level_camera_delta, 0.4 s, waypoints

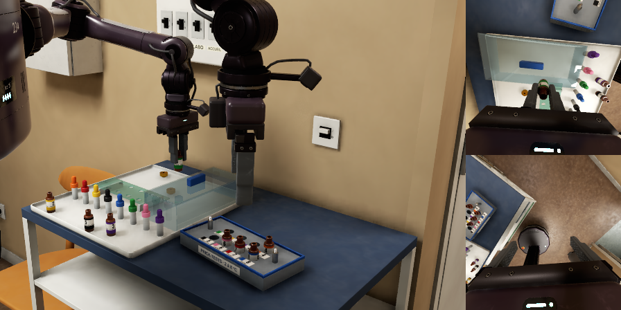R 17 265 700, 0 100 0, 5 0 -100, 110. L -137 460 1368, 0 100 0, -63 0 -78, 22. Base. Camera 620, 1 31 95, 100 -2 0

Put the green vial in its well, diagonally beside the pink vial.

R500500500500500500500 L590510380500499500478 B500500500
